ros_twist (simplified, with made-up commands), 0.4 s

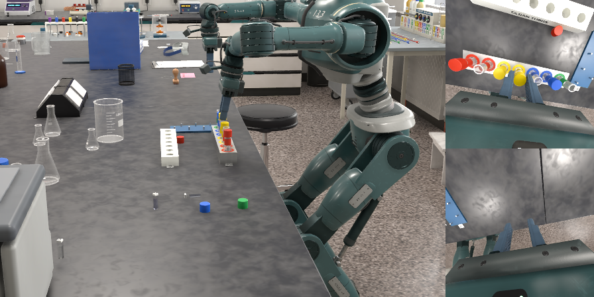R 400 -462 162, -1 0 -100, 0 -100 0, 33. L 402 36 110, 19 0 -98, -1 -100 0, 24. Base. Camera 601 2025 613, -10 -95 -29, -100 10 0

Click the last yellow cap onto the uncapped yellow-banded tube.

right_twist: {linear: {x: 0.000, y: 0.000, z: 0.000}, angular: {x: 0.00, y: 0.00, z: 0.00}}
right_gripper: {position: 0.033}
left_twist: {linear: {x: -0.001, y: -0.001, z: -0.036}, angular: {x: 0.02, y: -0.02, z: 0.00}}
left_gripper: {position: 0.015}
cmd_vel: {linear: {x: 0.000, y: 0.000}, angular: {z: 0.000}}
